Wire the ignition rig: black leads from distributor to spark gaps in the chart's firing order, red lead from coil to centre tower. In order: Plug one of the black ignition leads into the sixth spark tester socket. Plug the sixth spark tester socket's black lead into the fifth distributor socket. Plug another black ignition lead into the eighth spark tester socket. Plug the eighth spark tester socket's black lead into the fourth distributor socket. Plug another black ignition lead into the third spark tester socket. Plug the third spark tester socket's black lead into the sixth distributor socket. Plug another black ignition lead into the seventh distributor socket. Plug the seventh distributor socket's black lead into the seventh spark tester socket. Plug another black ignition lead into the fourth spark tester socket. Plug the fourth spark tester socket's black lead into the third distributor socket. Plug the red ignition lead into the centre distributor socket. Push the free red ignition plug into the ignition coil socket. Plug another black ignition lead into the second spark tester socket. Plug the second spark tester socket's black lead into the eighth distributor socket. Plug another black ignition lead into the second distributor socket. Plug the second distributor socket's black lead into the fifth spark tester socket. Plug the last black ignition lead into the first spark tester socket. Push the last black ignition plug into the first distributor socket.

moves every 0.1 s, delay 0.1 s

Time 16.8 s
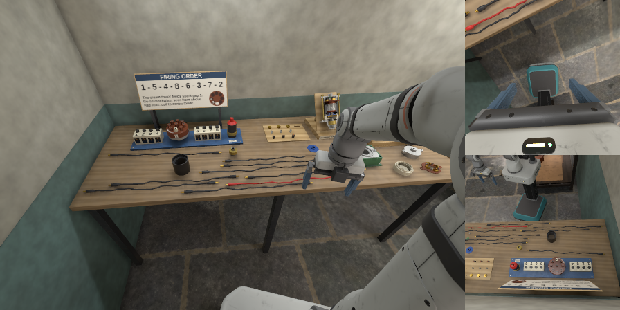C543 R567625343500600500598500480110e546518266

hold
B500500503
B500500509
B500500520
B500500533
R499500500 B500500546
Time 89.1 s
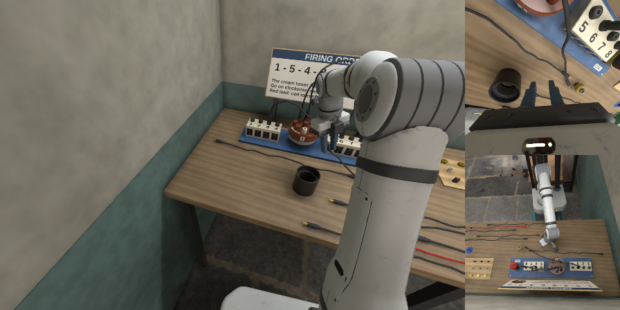C543 R584622383524596484592483535025e554533307

hold
hold
hold
R502500499499499499500
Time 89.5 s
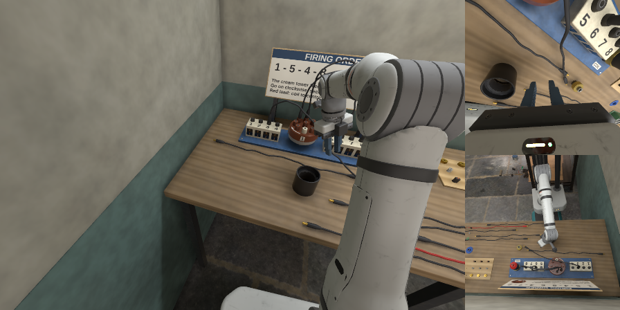C543 R586622382524595482592483536025e554533307

R515505496494496499500
R530510493488492498500
R537514493486490498500
R536516494486489498500
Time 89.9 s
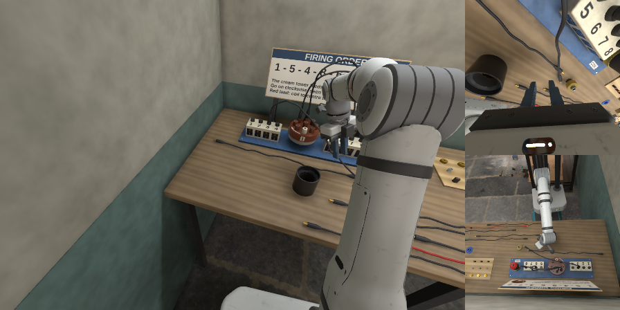C543 R596626380529591471587487547025e558538313

R533519494485489497500
R529523496485490497500
R523526498486490498500
R517525499487490498500
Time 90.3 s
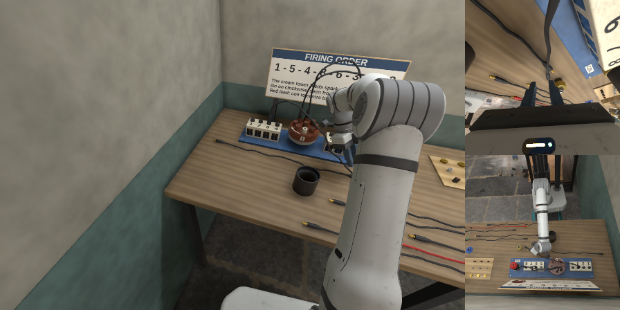C543 R608634378537583459579495561025e562545320

R509516500492494498500
R502505500497498499500
hold
hold
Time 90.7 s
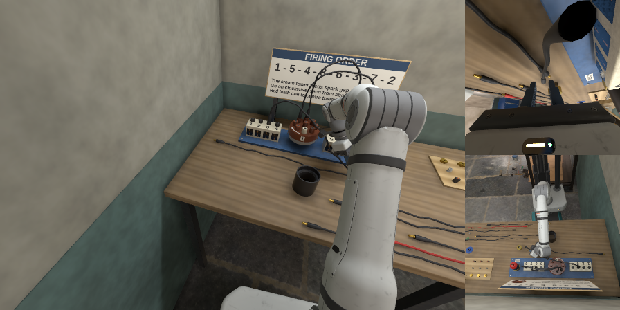C543 R611640378541578453574500567025e564551326

R514512485501501500500
R526523472501502500500
R524522473
R513515484
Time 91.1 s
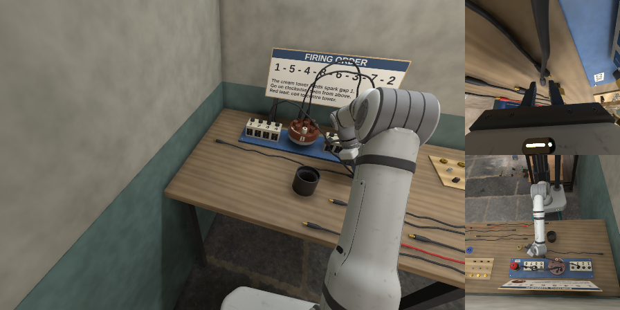C543 R619647370541579453576500565025e569550324

R506509492
R503507497
R501504499
hold
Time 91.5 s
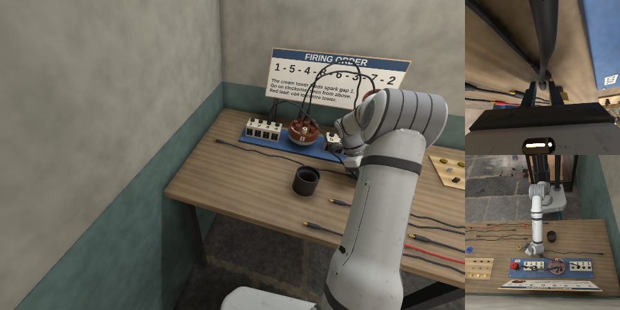C543 R621650368541579453576500566025e570550324

R500502499500500501475
hold
hold
hold
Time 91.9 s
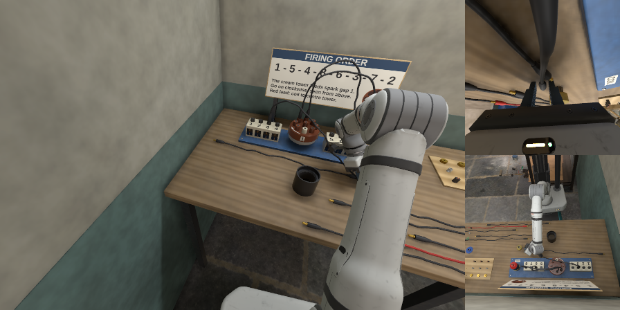C543 R621650368540579453576500566016e570550324

hold
hold
hold
hold
R500491501507504501500
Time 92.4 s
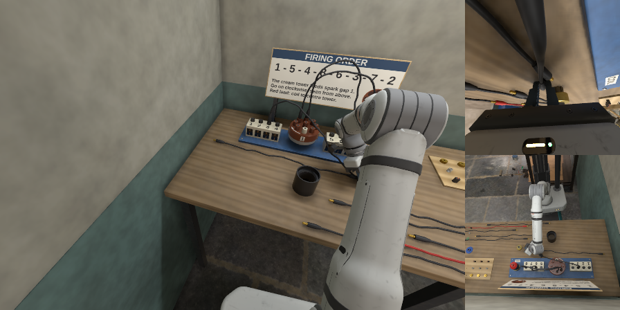C543 R621650368540579453576500566013e570550324

R499480503513508502500
R495475507516510503500
R491478514516510503500
R488480519515509503500
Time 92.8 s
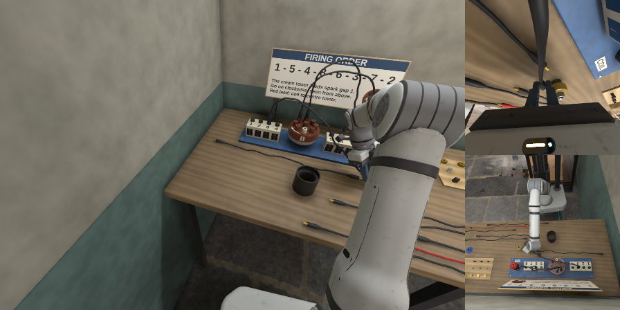C543 R619641371532589467584490554013e569543316

R486481522515509503500
R484483524516509503500
R483484526516509503500
R483483527516509503500
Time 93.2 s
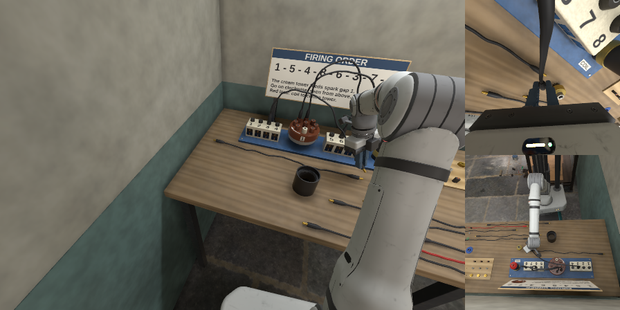C543 R612633381524596485591483538013e566539312

R483483529515509504500
R483484529515509504500
R482485530516510503500
R482484530516510503500
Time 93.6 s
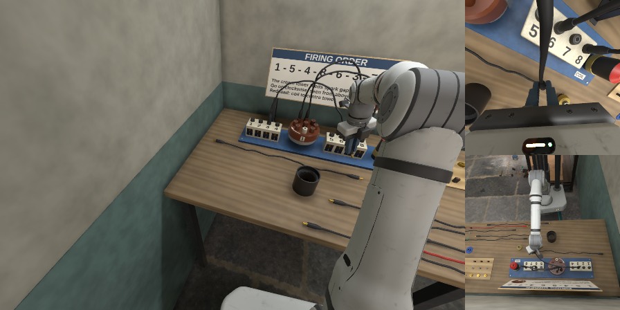C543 R604626394518598504596481521013e564537310

R482484530516509503500
R483485530516509503500
R482485530516509503500
R482485531515509503500
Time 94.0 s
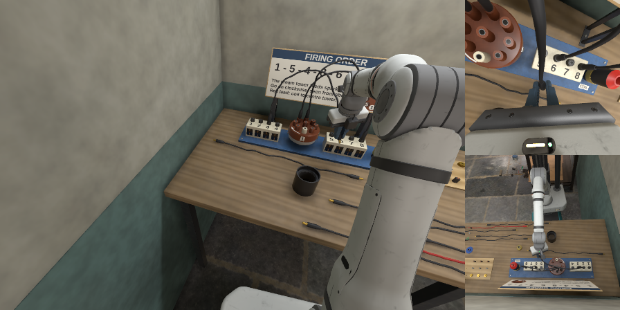C543 R597620407516596525599483502013e560535308

R484486531515509503500
R484487531516509503500
R485488530516509503500
R485490528516509503500
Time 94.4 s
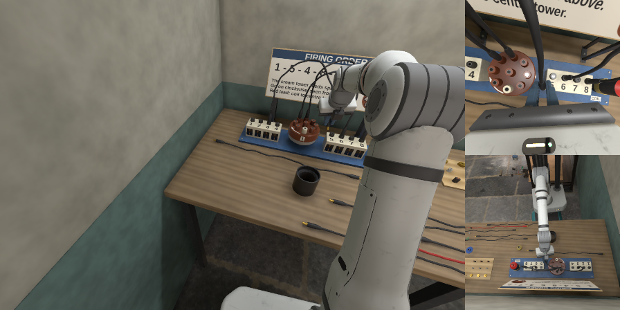C543 R590615419516590541598488487013e558535309

R486494527516509503500
R487497525516510502500
R488499522515509502500
R492500513509505502500
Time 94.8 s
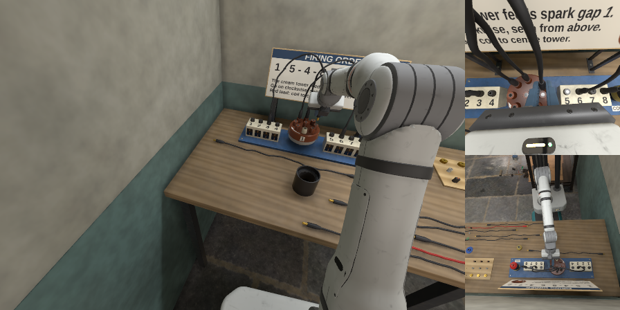C543 R584612430520579559596497471013e555535310

hold
hold
hold
R501505501501500500500
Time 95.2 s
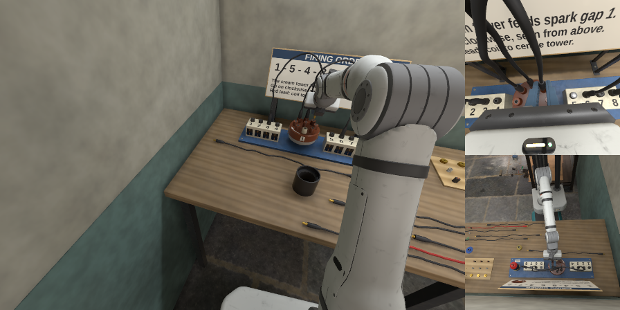C543 R583612433521576562595500469013e554535311

R501509502
R501512502501500499500
R500511501
R499507500
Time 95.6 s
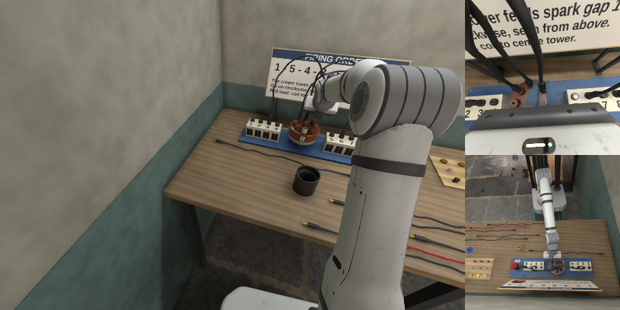C543 R583617433521574564595500469013e555537312

R500505499
hold
R500504499
R500506499
R500512501
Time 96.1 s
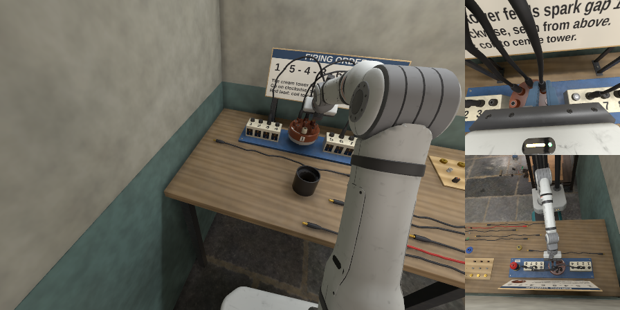C543 R583617434521574564595500469013e555537312

R501520502
R501525503
R501527504
R501528505
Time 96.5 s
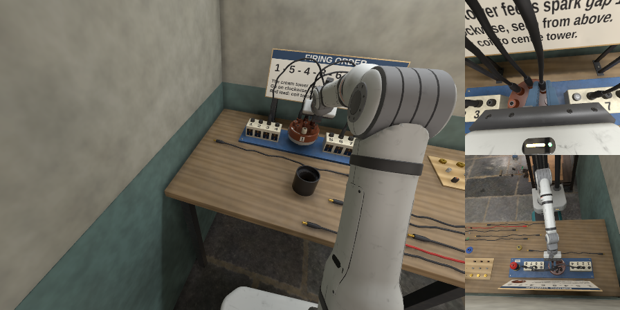C543 R584619435522572566595500469013e555537315

R501525504
R500511502
R500500499
R499498499
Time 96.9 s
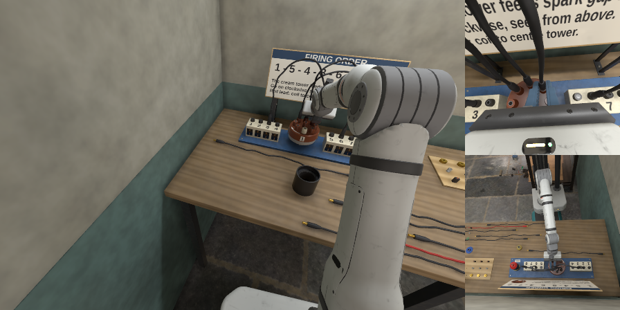C543 R583619434522573565595500469013e555537313

R499497499
hold
hold
R499497499499500501510
R499497499499500501506
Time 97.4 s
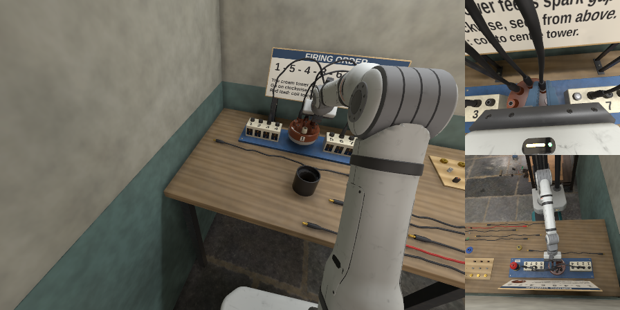C543 R583619433521574564595500468013e555537313

hold
hold
R499497494
R496490485
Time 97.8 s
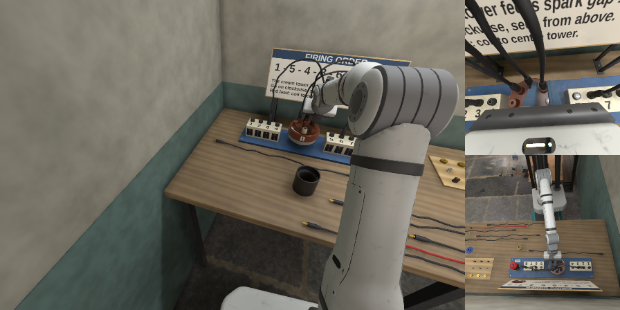C543 R583618433521575563595500469019e555536312

R496486477499502503506
R499491474496507508500
R505498474493510512500
R508502474492510514500
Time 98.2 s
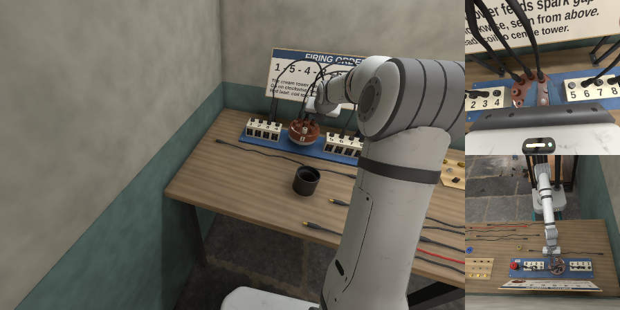C543 R582614423519579559592506462023e554532304

R511504473493510514500
R512506472493510514500
R514507472492510513500
R515508472492510513500
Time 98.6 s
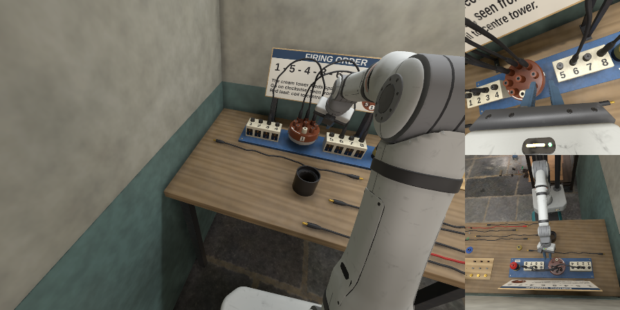C543 R587616413511586549584518449025e557530301

R516509473493510514500
R516510472493510514500
R516511472493510513500
R516510472493510513500
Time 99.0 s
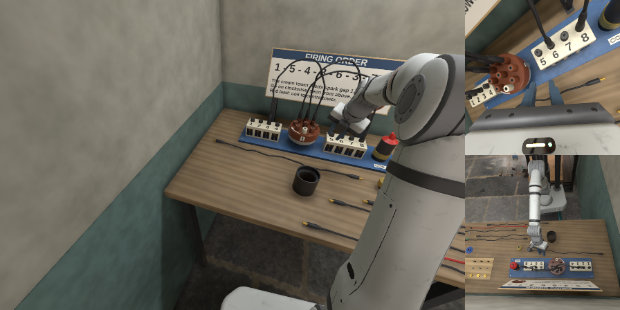C543 R594620400497593537569529433025e563530298

R517510472493511513500
R517510473492511514500
R517511473492510514500
R517511473493510513500
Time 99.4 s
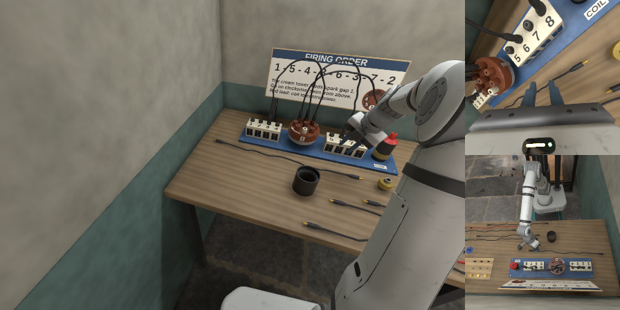C543 R602624388483594528550533420025e570531298

R517510472493510513500
R517509472493510513500
R517510473493510514500
R517510474493510514500
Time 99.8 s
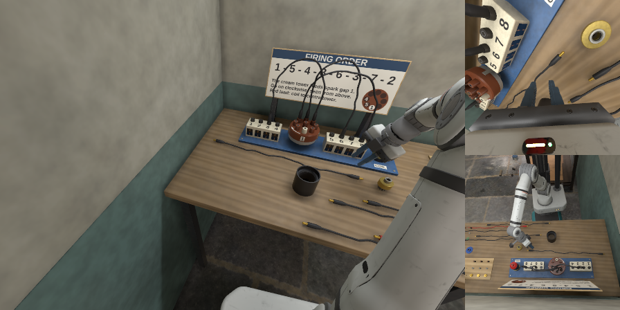C543 R609629376468592522531532410025e578534297

R517509474492510513500
R516509474492510513500
R516509474493510513500
R516509475493510514500
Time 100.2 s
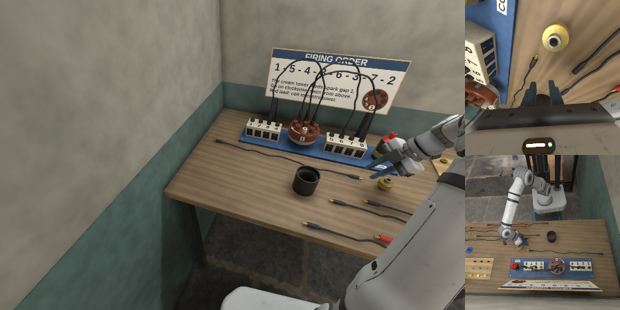C543 R616633364453586518510526404025e587538296

R516509475493510514500
R515508476493510513500
R515507477493510513500
R514507478493510513500
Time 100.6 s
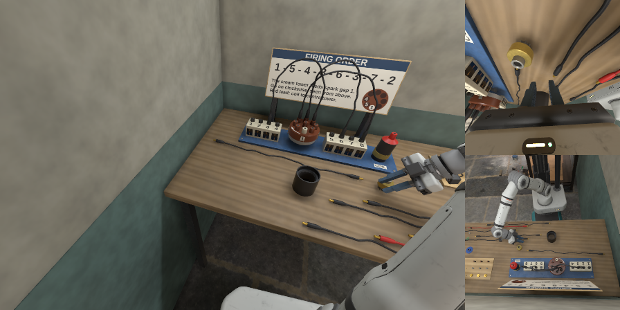C543 R623637354439577518491516402025e598544295

R513507480493510514500
R511505483493510514500
R508504488494508510500
R504502494
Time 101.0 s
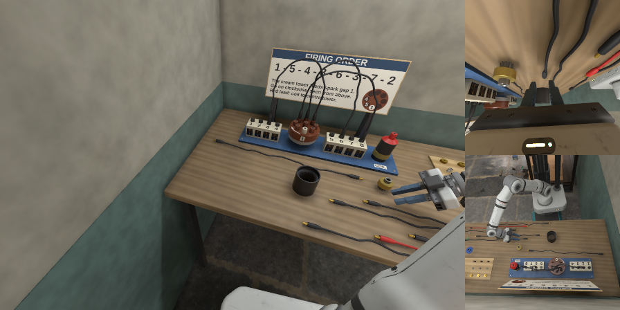C543 R629639346427565521474502403025e606550292

hold
R500500500500500500500
hold
hold
R481510505500502500500
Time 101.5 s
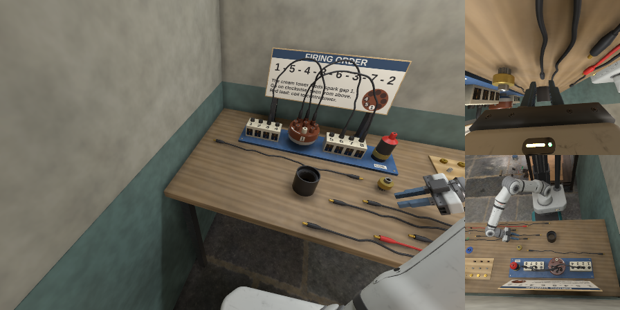C543 R629640345427565521472500404025e607550292

R465520510500504500500
R465521510500503500500
R477516507
R488511504
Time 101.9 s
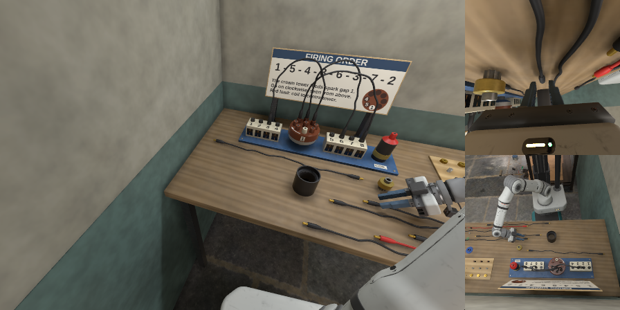C543 R619646348427564524469500405025e603548294

R495507502
R499504500
hold
R500502500500500500475
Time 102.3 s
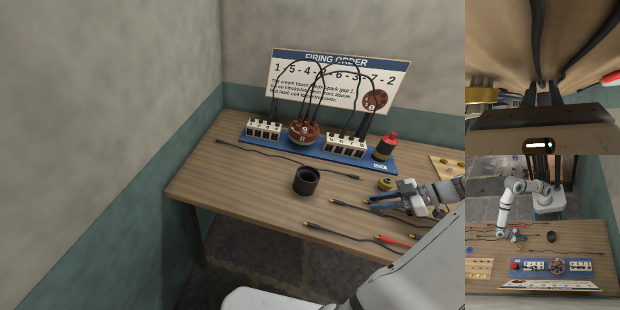C543 R615649349427564524469500405025e602548296

hold
hold
hold
hold
